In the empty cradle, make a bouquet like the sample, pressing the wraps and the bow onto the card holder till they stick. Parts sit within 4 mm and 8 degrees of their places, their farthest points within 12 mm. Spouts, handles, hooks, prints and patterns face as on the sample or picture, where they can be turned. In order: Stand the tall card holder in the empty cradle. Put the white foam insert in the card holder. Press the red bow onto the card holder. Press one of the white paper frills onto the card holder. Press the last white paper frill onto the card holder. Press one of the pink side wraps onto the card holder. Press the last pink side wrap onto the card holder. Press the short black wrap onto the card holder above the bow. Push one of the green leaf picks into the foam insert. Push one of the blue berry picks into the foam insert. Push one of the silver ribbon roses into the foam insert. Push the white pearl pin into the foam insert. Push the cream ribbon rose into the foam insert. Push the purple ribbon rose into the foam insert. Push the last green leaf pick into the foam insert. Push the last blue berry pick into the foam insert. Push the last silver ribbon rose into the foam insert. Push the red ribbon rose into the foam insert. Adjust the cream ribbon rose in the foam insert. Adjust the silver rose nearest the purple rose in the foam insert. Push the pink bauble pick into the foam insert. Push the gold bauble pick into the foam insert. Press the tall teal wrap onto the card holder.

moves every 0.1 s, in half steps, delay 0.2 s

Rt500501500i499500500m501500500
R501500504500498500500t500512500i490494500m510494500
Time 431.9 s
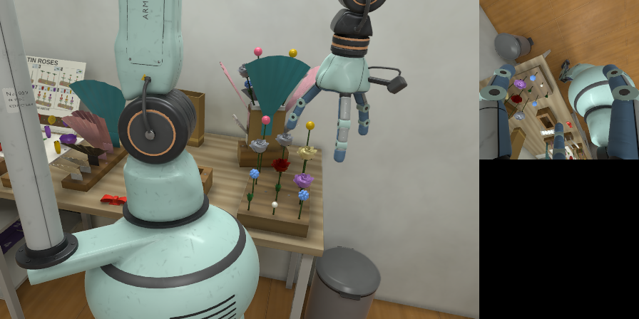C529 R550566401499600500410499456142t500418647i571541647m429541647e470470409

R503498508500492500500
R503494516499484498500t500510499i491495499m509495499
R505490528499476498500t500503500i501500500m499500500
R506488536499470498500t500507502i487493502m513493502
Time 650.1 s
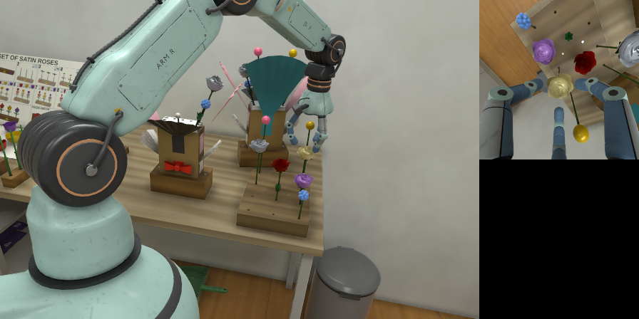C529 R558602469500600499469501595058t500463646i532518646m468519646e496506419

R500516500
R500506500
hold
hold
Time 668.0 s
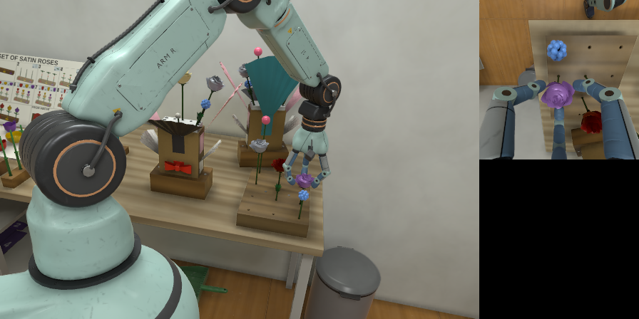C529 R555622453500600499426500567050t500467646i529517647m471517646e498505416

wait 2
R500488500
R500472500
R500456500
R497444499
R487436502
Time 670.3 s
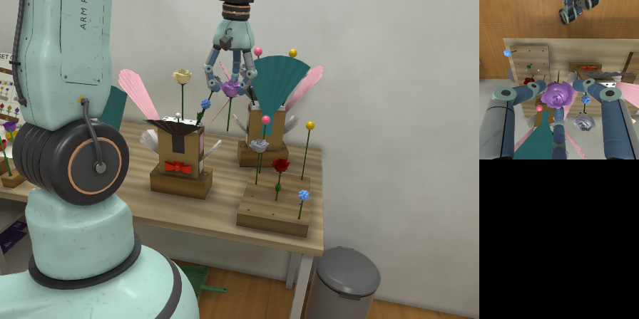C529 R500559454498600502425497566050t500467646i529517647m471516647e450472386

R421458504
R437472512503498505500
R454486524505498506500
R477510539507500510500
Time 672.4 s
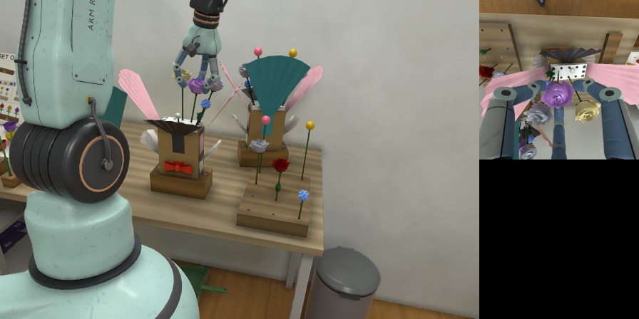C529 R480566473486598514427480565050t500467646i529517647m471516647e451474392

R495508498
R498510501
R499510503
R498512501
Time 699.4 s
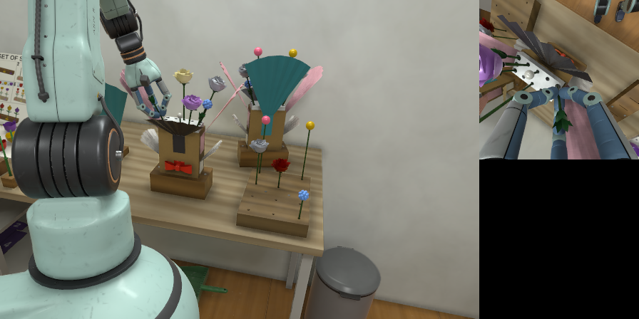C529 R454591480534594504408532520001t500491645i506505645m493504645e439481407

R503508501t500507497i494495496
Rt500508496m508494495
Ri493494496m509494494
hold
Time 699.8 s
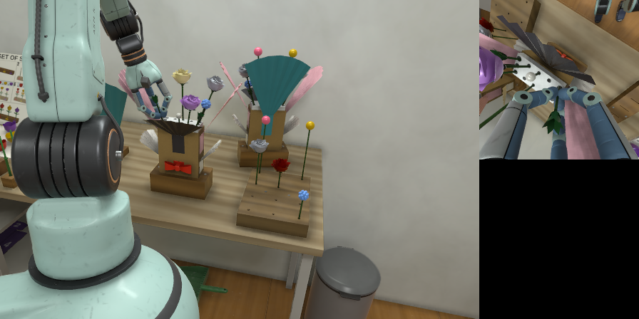C529 R454591480534594504408533520000t500490645i505504644m494504645e439481407

R502504499i494495497m508494495
hold
hold
Rt500506498i496496498m505496497
Rt500502499i499499499m502498499
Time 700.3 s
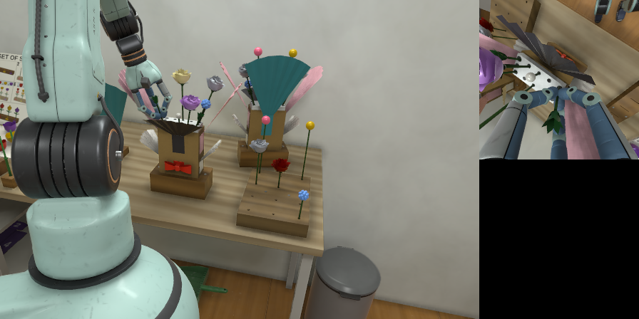C529 R454592480534594504408533520000t500490645i505504644m494504645e439481407

Rt500499500i501500500m499501500
Rt500497500i503502500m497502500
Rt500495500i504502500m496503500
Rt500490500i511506501m490506501
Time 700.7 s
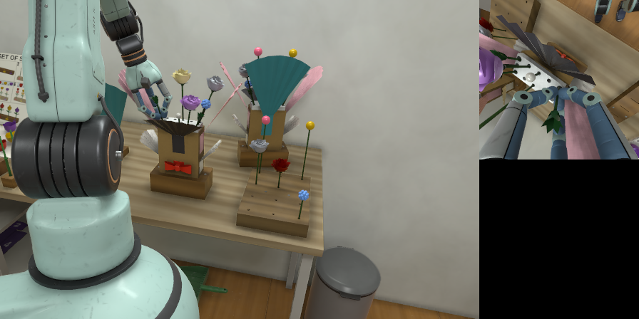C529 R454592480534594504408533520001t500489646i506504645m493504645e439481407

Rt500492500m491505501
Ri508504502
Rm497501501
Rt500500501
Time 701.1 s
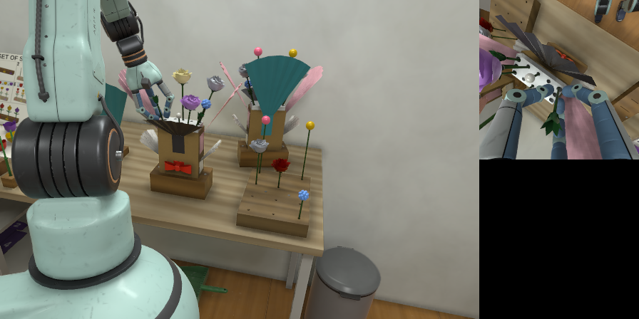C529 R454592480534594504408533520019t500480646i514508645m485509645e439481408

Rm499500501
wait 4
R500498500
R497494499
R496490500
R496490500
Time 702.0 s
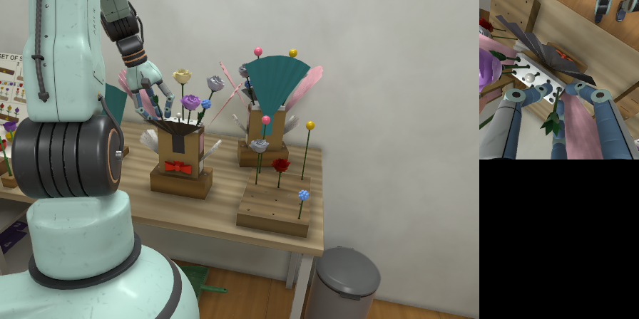C529 R454592480534594504408533520025t500479647i517510646m482510647e439481408

R497490499
R497492499
hold
hold
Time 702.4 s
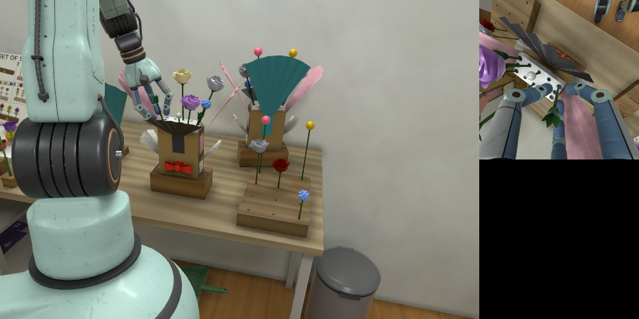C529 R454590479534594504408533520025t500479647i517510646m482510647e439480406

hold
R498492501
R496482502
R496476502500502500500
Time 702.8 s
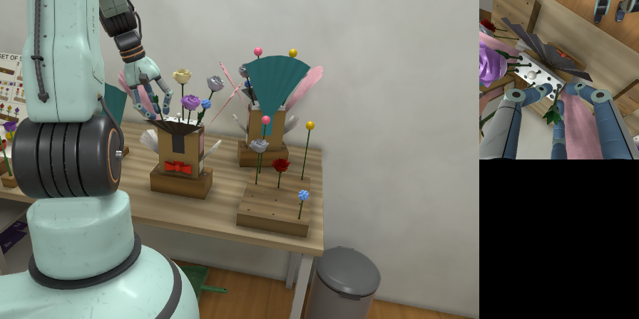C529 R453589479534594504408533520025t500479647i517510646m482510647e439480406

R496474500
R494472501
R491472500
R491474500
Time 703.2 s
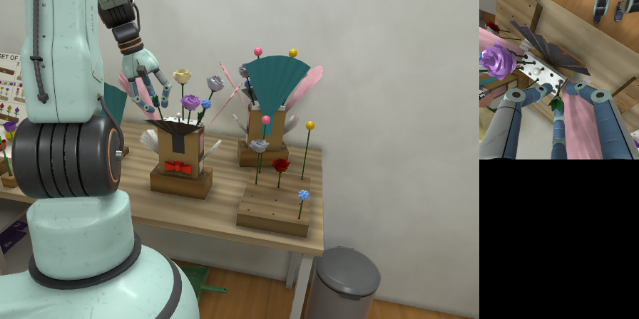C529 R452584480534594504408533521025t500479647i517510646m482510647e439479404

R493476499
R496480500
R496482500
R496488500
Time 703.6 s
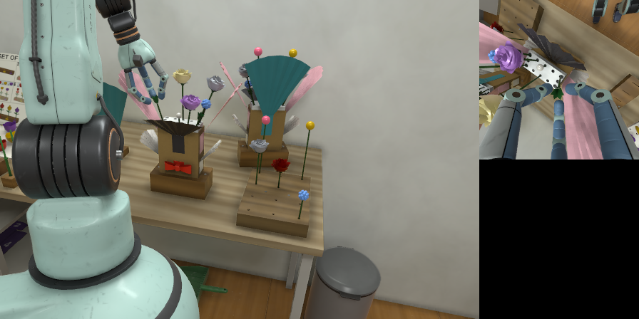C529 R451578480534594504408533521025t500479647i517510646m482510647e439478402

R498494501
hold
R500500500
hold
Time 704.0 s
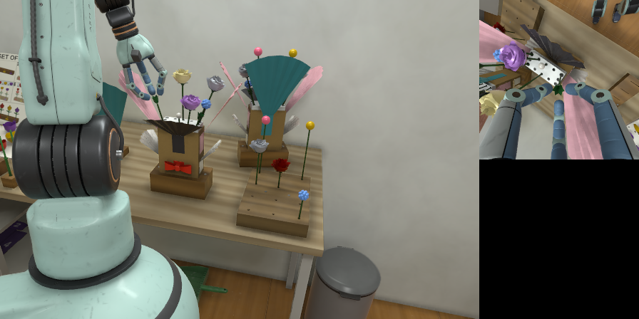C529 R450576480534594504408533521025t500479647i517510646m482510647e439477400

hold
R501498497t500506500i496498500m505497500
R500494496497498499500
Rt500506500i496497500m505497500
Rt500505500i496497500m505497500
Ri496497500m504498500
Rt500503498i497498498m504498498
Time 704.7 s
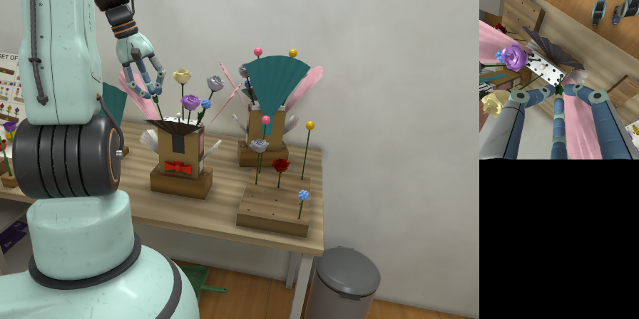C529 R450575479534594503408533520015t500485647i514508647m486508647e439477400

Rt500508496i490495495m510494494
Rt500501500i499500500m501500500
R502504499
R503508501
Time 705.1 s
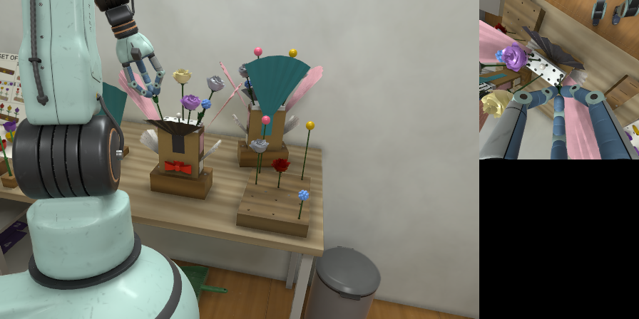C529 R450575479534594503408533520003t500490645i509505645m492505645e439477400

R503510501m498501501
R505514502t500499500
R504516500i502501502
R504518498m497501502
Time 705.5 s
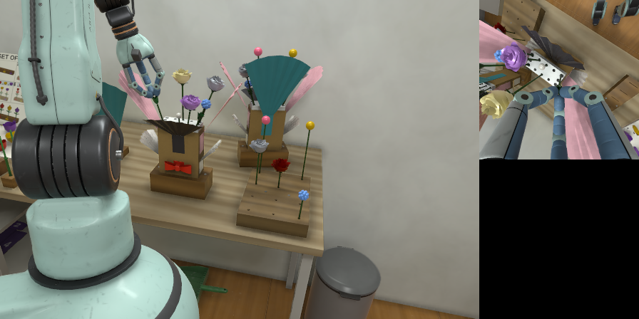C529 R450576479534594503408533520003t500490646i508505645m492505646e439477401

R504520498
R504522500m497501502
R504522500i503501502
R504522500m496501502
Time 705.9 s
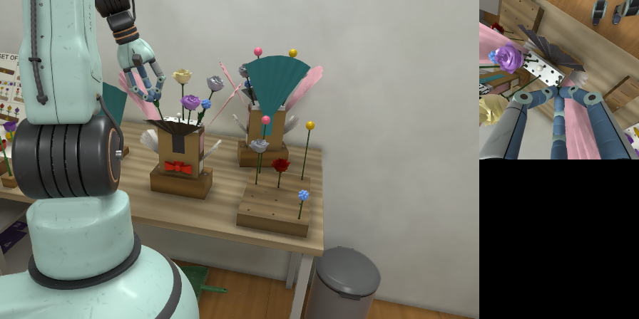C529 R450579479534594503408533520004t500489646i508505646m492505646e439478402

R506522499i504501502
R507520501
R507518501i505502502
R507516501i500501500
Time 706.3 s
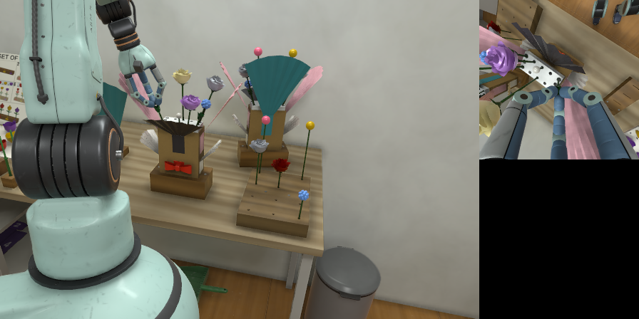C529 R451583479534594503408533520004t500489646i508505646m491505646e439479403

R506512499i498500499
R506512499i498499499m496502503
Rm496503503
Rm495503503
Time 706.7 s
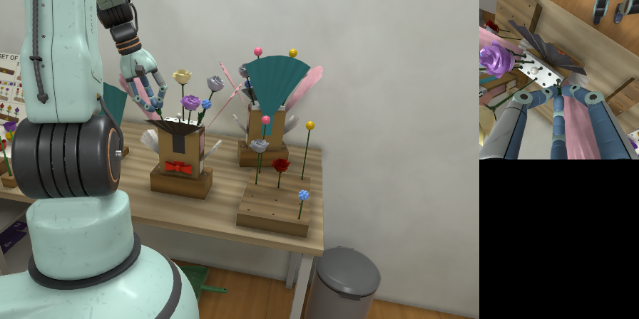C529 R451585479534594504408533520006t500489646i511506647m491504646e439479404

hold
Rm494504504
Rt500499501
hold
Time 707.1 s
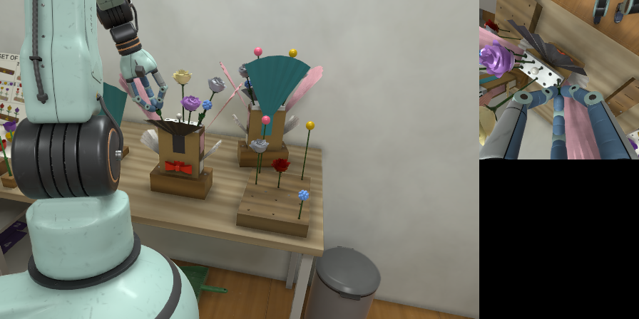C529 R452585479534594504408533520005t500489646i510506647m492504645e439479404

R506512499m493505504
hold
hold
Rm492505505
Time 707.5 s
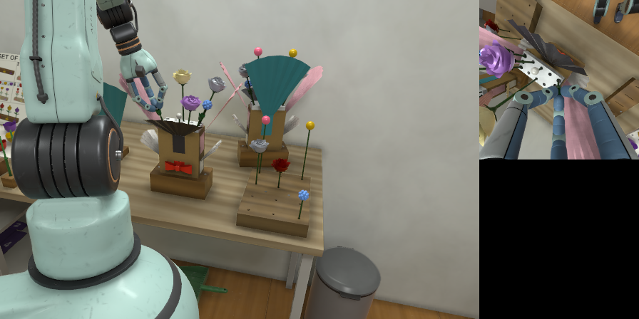C529 R452585479534594504408533520004t500490646i510506647m492504646e439479404

hold
R505510497t500489501i507504500m484510505
R501498497t500480501i513507500m476515504
R496484497t500481500m474517503
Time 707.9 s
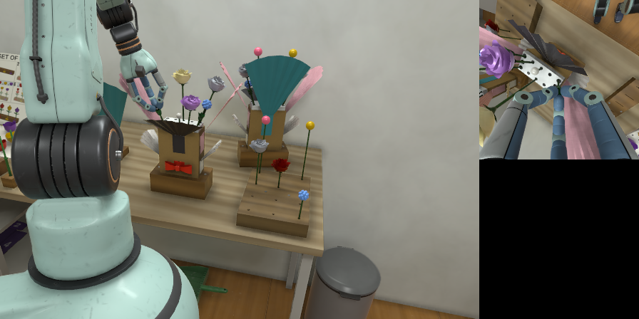C529 R452585479535594504408533520005t500489646i510506647m492504646e439479404

R492468497t500493499m478515501
R496454493501502502500t500501499i503502500m499501498
R518448482500504504500m508495498
R545448468496504506500t500502500m511493498
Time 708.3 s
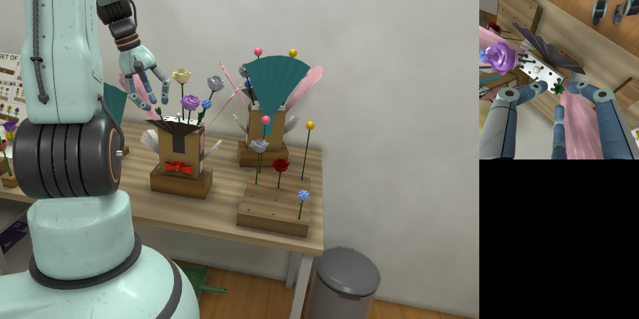C529 R451581479534594503408533520045t500470647i522512647m468519649e439478402

R570452458496506509500
R585460450495506512500
R590470448496506511500
R593480448496506509500
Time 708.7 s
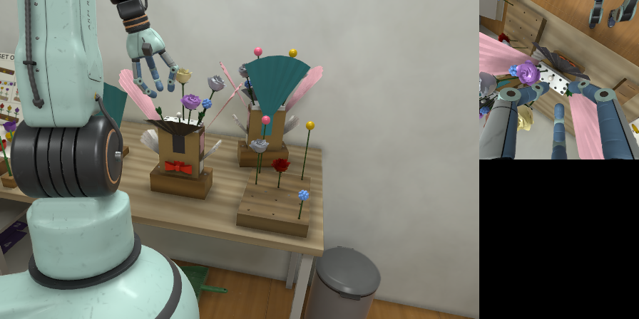C529 R459570472530596501407529523037t500474646i522513647m476514647e442474393

R596486447496506509500
R599494448496506509500
R598500450497504508500
R597508453500504509500
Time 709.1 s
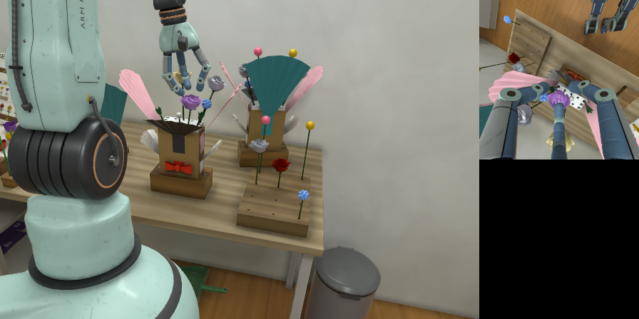C529 R479565461521598497406521526036t500474647i522513647m477514646e445472384

R598516455500504509500
R601524460501504506500
R597534466501504506500
R597544471501504506500
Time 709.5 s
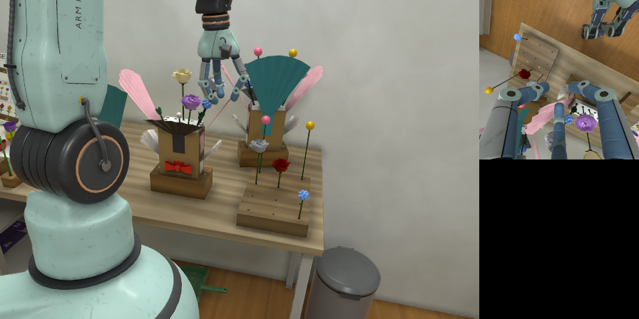C529 R501567450512599497405513529036t500474647i522513647m477514646e448472385

R596554476503504505500
R590560483502504504500
R584568484502504504500
R579574487502504504500
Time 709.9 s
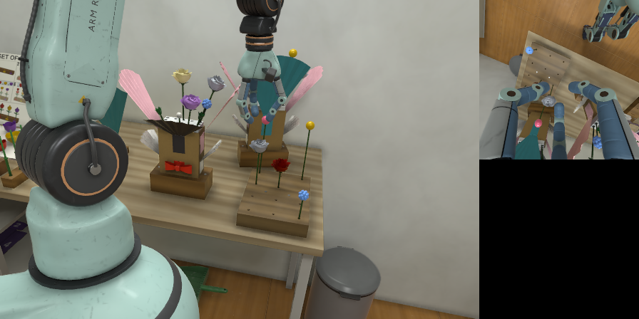C529 R522576443506600498405507532036t500474647i522513647m477514646e460475392

R573580485502504504500
R569586485502504504500
R562588484501504502500
R549586486501504502500
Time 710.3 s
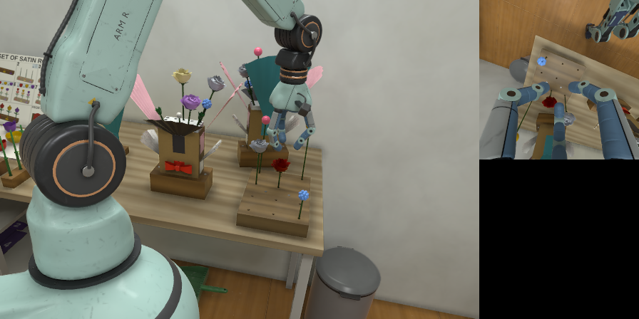C529 R537589440503600499406503535036t500474647i522513647m477513646e476482400

R537578488
R523566493
R510558497
R502552499
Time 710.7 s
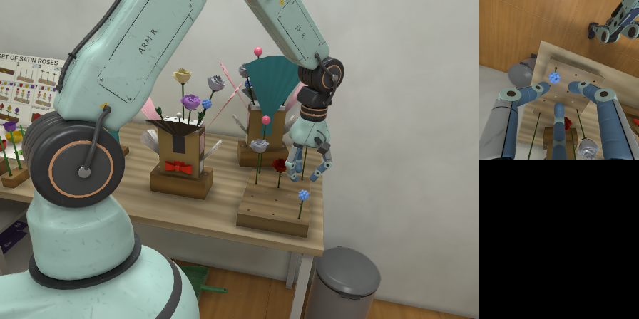C529 R550610437499600500407500537036t500474647i522513647m477513646e491492405

R498538501500500500500
R498522501
R499510498
hold
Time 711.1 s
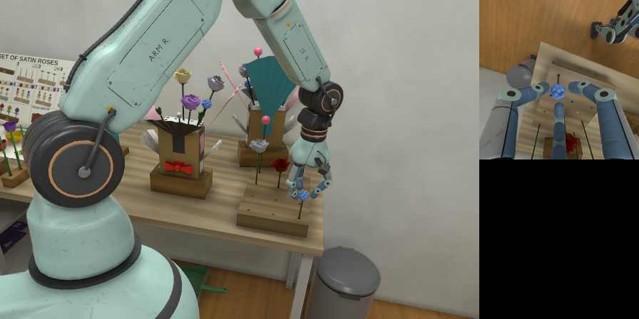C529 R551621436500600500407500537036t500474647i522513647m477513646e496498408

R500500500
hold
Rt500505500i495497500m504497500
hold
Rt500505500i495497500
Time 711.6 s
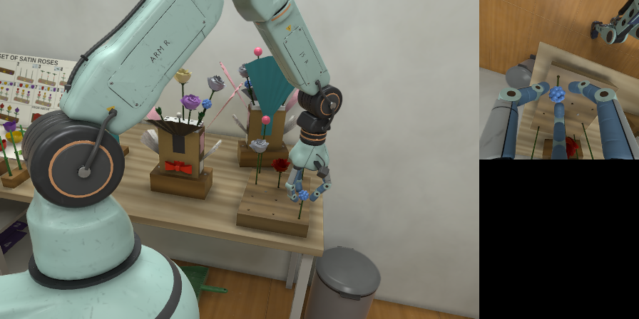C529 R551623436500600500407500537036t500474647i522513647m477513646e497498409

Rt500505500i495498500m504498500
Rm504498500
Rt500501500i498499499m501499500
Rt500505498i493495496m506496497
Rt500509496i488492493m512493494
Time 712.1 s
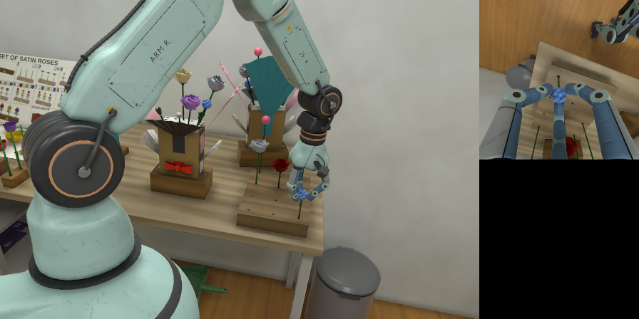C529 R551623436500600500407500537025t500480647i517510648m481511647e497498409

Rt500511494i486492492m514492492
Rm513493493
Rt500510495
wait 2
R500486500
R500472500
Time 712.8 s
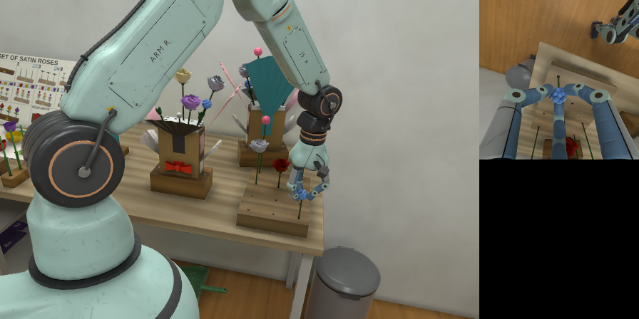C529 R551623436500600500407500537022t500481646i516509646m482510646e497498409

R500458500
R498446501
R489440510
R479436520499500498500
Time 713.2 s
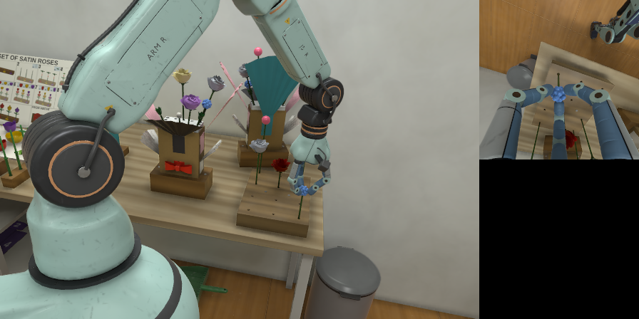C529 R551617436500600500407500537021t500481646i515508646m483510646e494495407

R464430532
R452422538497498499500
R442418541497498499500
R439420540499498498500
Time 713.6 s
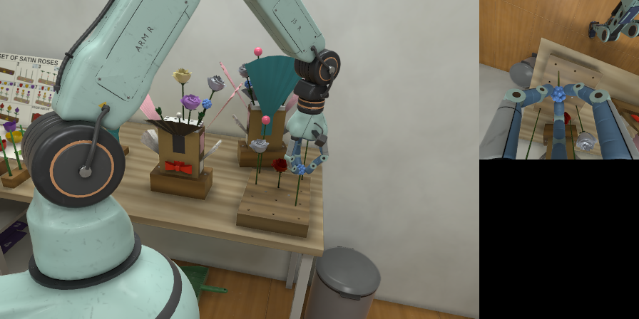C529 R547603440501600499407501537021t500481646i515508646m483510646e486489405

R436420537498498496500i488493494m512492494
R434420533
R434420529498498496500
R435420526498498496500
